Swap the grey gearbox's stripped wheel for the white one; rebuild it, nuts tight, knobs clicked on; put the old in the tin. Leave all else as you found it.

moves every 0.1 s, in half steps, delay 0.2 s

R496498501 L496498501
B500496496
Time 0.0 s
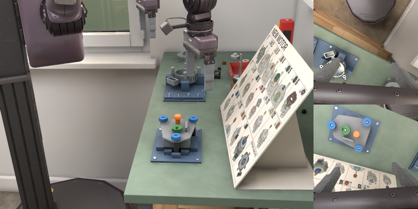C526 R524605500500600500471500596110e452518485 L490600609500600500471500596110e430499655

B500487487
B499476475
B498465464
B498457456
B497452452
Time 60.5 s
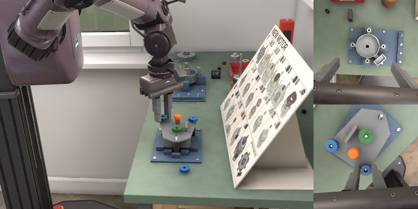C526 R499629495500600500427499431024e460527441 L511610591529595495485500401110e456525657

R498498501500384500500e504506499
R498498501500384500500
R497498499500384500500e502494506
R497498499500386500500e505506496
R498498501500386500500e506506498
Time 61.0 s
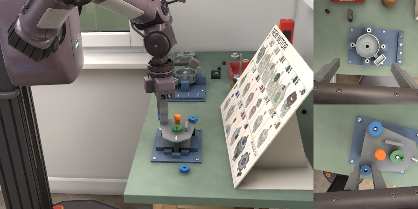C526 R499629495500600500530500405024e460525442 L511610590529595495485500401110e456525657

R498498501500384500500
R498498501500384500500e501498504
R498498501500384500500e503508497
R498498501500384500500
R498498501500384500500e502488510
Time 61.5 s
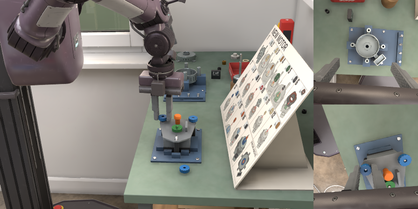C526 R499629495500600500599500484024e460525442 L511610591529595495485500401110e456525657

R497498499500392500510
R498498501500434500506
R498498501500478500500
hold
hold
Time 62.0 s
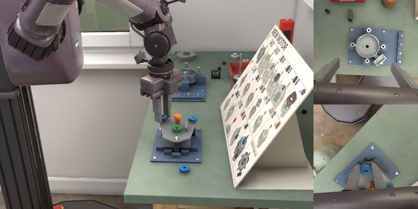C526 R499629495500600500570500572024e459523443 L511610591529595495485500401110e456525657

hold
hold
hold
R497500499500550500500
R497500499500598500500e507516491
R500498500500614500500
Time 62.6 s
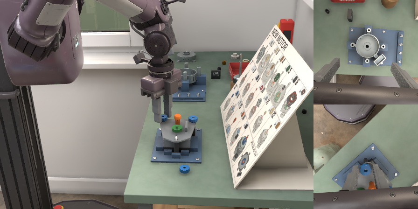C526 R499629495500600500573500569030e459523443 L511610591529595495485500401110e456525657

R498498501500616500500
R497498499500616500500e505518492
R498500501500614500500
R498500501500616500500
R498498501500616500500e506516493
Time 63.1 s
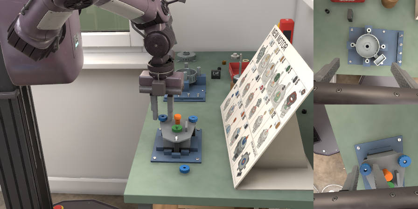C526 R499629495500600500594500466030e460527440 L511610591529595495485500401110e456525657

R497498499500616500500
R498500501499616498500
R498500501498616501500e510514498
R498498501500614500500
R498498501500614500500
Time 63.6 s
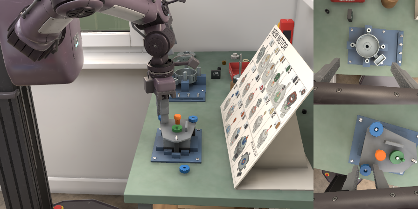C526 R499629495500600500511500401030e461530439 L511610590529595495485500401110e456525657

R497498499500616500500e501496504
R498498501500616500500
R498498501500616500500
R498500501500616500500
R498500501500616500500
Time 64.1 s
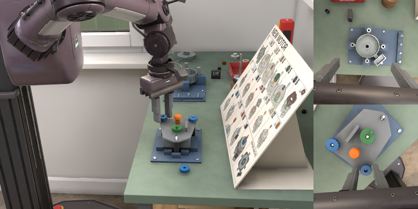C526 R499629495500600500416500446030e461532438 L511610591529595495485500401110e456525657

R497498499500616500500e502494506
R497498499500616500500
R498498501500614500500
R498500501500614500500
R498500501500616500500e502494506
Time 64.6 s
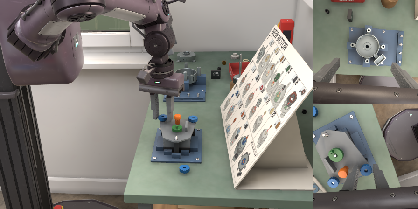C526 R499629495500600500415500552030e461532437 L511610591529595495485500401110e456525657

R498498501500608500470
R498498501500566500500
R498500501500522500500
hold
R498498501
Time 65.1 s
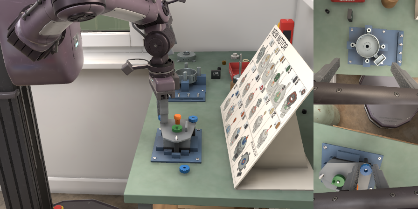C526 R499629495500600500483500599030e461532438 L511610591529595495485500401110e456525657

hold
R497498499500492500500
R497498499500450500500
R497498499500406500500
R497498499500388500500e501492508
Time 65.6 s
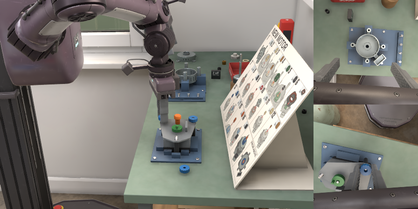C526 R499629495500600500476500597023e461532438 L511610591529595495485500401110e456525657

R497498499500386500500
R497498499500384500500
R497498499500384500500
R497498499499384498500e502488510
R497498499499384498500
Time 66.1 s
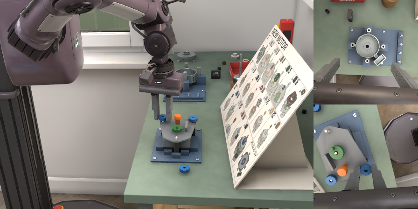C526 R499629495500600500403500525023e460529439 L511610591529595495485500401110e456525657

R497498499500384500500
R497498499498384501500e500486513
R498498501497384499500e505498507
R499498498500384500500e504506499
R499498498500384500500
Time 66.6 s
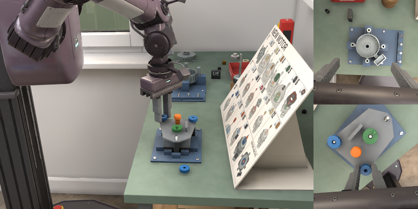C526 R499629495500600500435500424023e460525442 L511610591529595495485500401110e456525657

R498498501500386500500e502494506
R498498501500384500500e506508498
R498498501499384498500
R497498499500384500500e501490508
R498498501500384500500e504504499
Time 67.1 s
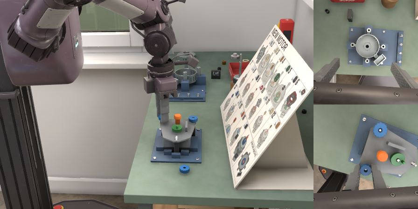C526 R499629495500600500540500408023e460525442 L511610591529595495485500401110e456525657

R498498501500384500500e506508498
R499498498500384500500
R499498498500384500500e503500501
R498498501500384500500e506508498
R498500501500386500500
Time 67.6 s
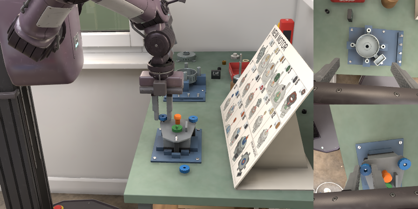C526 R499629495500600500600500496023e459524442 L511610591529595495485500401110e456525657

R498498501500394500500
R498488501500434500500e496490506
R496482501500478500500
R496486500500496500500
hold
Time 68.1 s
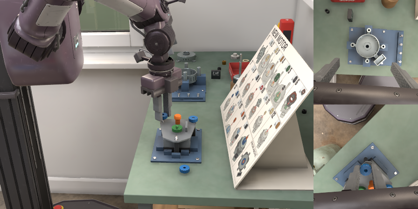C526 R499627495500600500569500572023e459523443 L511610591529595495485500401110e456525657

hold
hold
R501478497500520500500
R505458490500540500500
R513462476500562500500
R520478461500580500500
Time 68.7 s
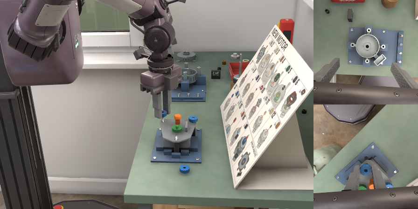C526 R499625495500600500573500568023e457522442 L512610591529595495485500401110e456525657

R527492452500588500500e494520479
R528498449500590500500e499524479
R527500447497590499500e498520484
R527498447497590499500
R528498449500590500500e498506494
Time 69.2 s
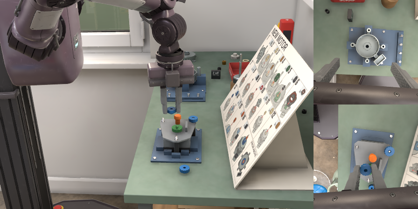C526 R506619484499600501600501500023e453526437 L511610591529595495485500401110e456525657

R528498449500590500500e500498500
R528498449497590499500
R528498449497590499500e503500503
R527500447499590498500e504498505
R528500449499590498500
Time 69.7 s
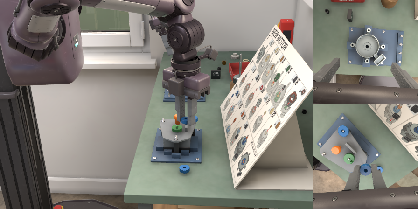C526 R514619470500600500564500423023e452528434 L511610590529595495485500401110e456525657

R526508454500592500500
R523522458500590500500
R515546467499586498500
R509570479499582498500
R505578490500568500500
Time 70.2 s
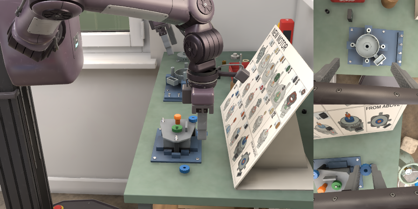C526 R522622456499600500481500402023e454531434 L511610590529595495485500401110e456525657

R499572498500550500500
R499552503499530498500
R499532503499512498500
R496514501
R496502501500500500510
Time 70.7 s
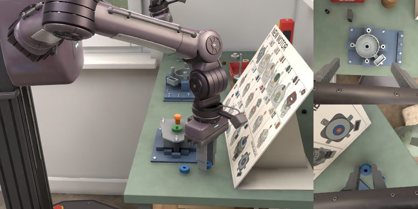C526 R524641453500600500432500427023e459539432 L512610590529595495485500401110e456525657

hold
hold
hold
hold
hold
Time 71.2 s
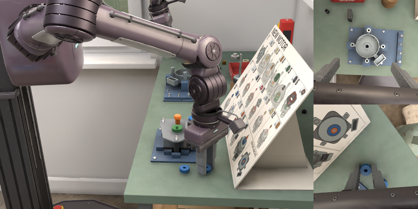C526 R523643453500600500431500428026e459540432 L511610590529595495485500401110e456525657

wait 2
R498472501499514498500e497502497
R498446501499528498500
R498422505500542500500e487472505
R498410511501556502500e492454518
R496422529500572500500e496452525
